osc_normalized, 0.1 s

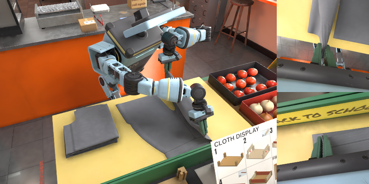R 756 -171 893, 45 -15 -88, -31 -95 0, 4. L 367 4 987, 0 1 -100, -40 -92 -1, 9. Base. Camera 1024 -849 1702, -57 52 -64, 69 72 -3

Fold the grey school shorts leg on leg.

[0.000, 0.000, 0.000, 0.000, 0.000, 0.000, 1.00, 0.000, 0.000, 0.000, 0.000, 0.000, 0.000, 0.91, -0.043, -0.099, 0.000]
